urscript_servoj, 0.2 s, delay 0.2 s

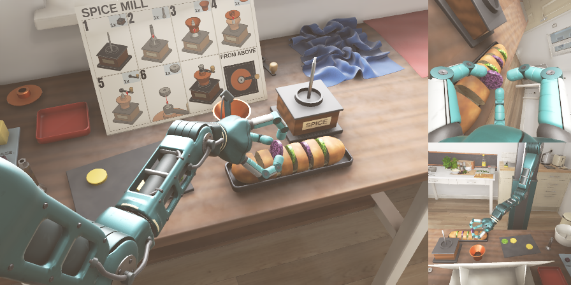R joints 35 12 79 -9 -38 95, 458 -401 80, 7 -91 -40, -85 -26 46, 42, tips 0 -33 138, 20 11 134, -27 16 138. Torso joints 707. Base. Camera -111 -169 681, 71 -12 -70, -19 -98 -3
servoj([0.6044, 0.2089, 1.3786, -0.1594, -0.6687, 1.6533])
rq_move(183)
set_thumb([0.000, -0.033, 0.138])
set_index([0.020, 0.011, 0.134])
set_middle([-0.027, 0.016, 0.138])
set_torso([0.707])
set_base([0.000, 0.000, 0.0000])

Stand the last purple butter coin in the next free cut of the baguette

servoj([0.6543, 0.2555, 1.3892, 0.0402, -0.8415, 1.5746])
rq_move(209)
set_thumb([0.000, -0.028, 0.135])
set_middle([-0.021, 0.010, 0.134])
set_base([0.000, 0.000, 0.0002])
